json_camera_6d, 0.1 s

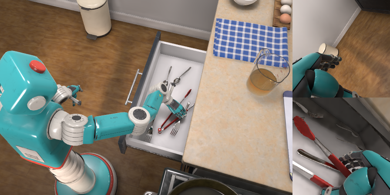R 153 58 1180, 28 36 89, 71 55 -44, 50, tips 10 2 82, 14 61 83, 3 63 83, -8 62 80, -18 59 72. L -305 -1 1150, -2 51 86, -28 82 -50, 63, tips 10 8 81, 14 -69 82, 3 -70 83, -8 -70 80, -19 -69 68. Camera 1843, 0 -47 -88
{"right": {"position": [0.153, 0.058, 1.180], "rotation": [0.647, -0.755, 0.108, 0.711, 0.545, -0.444], "gripper": 0.050, "thumb": [0.010, 0.002, 0.082], "index": [0.014, 0.061, 0.083], "middle": [0.003, 0.063, 0.083], "ring": [-0.008, 0.062, 0.080], "little": [-0.018, 0.059, 0.072]}, "left": {"position": [-0.305, -0.001, 1.150], "rotation": [0.959, 0.251, -0.129, -0.282, 0.822, -0.495], "gripper": 0.063, "thumb": [0.010, 0.008, 0.081], "index": [0.014, -0.069, 0.082], "middle": [0.003, -0.070, 0.083], "ring": [-0.008, -0.070, 0.080], "little": [-0.019, -0.069, 0.068]}}

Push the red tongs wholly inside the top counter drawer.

{"right": {"position": [0.154, 0.061, 1.183], "rotation": [0.647, -0.755, 0.109, 0.711, 0.545, -0.445], "gripper": 0.048, "thumb": [0.010, 0.001, 0.082], "index": [0.014, 0.058, 0.083], "middle": [0.003, 0.058, 0.083], "ring": [-0.008, 0.057, 0.080], "little": [-0.018, 0.055, 0.072]}, "left": {"position": [-0.305, -0.001, 1.150], "rotation": [0.959, 0.250, -0.130, -0.281, 0.822, -0.495], "gripper": 0.063, "thumb": [0.010, 0.008, 0.081], "index": [0.014, -0.069, 0.082], "middle": [0.003, -0.070, 0.083], "ring": [-0.008, -0.070, 0.080], "little": [-0.019, -0.069, 0.068]}}
